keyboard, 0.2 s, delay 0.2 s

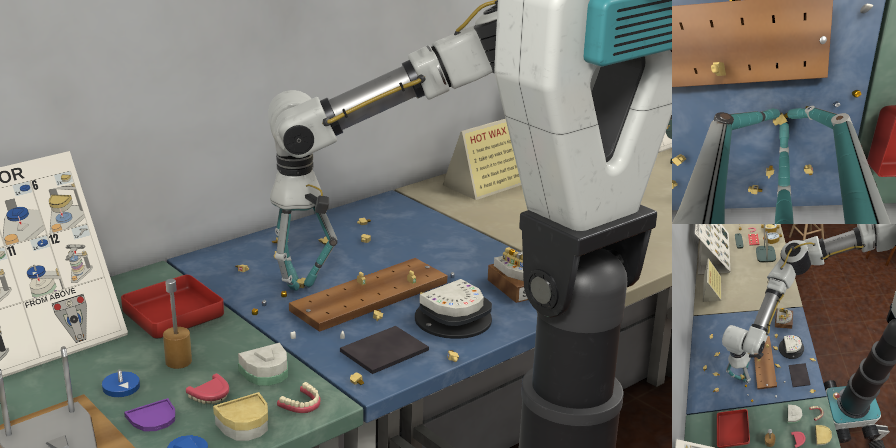R -71 856 1634, 1 100 0, -100 1 -5, 15, tips 0 -14 200, 11 7 199, -12 7 200. Base. Camera 869, 0 42 91, 100 1 0

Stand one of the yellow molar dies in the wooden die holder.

> a3 w4 e11 x15
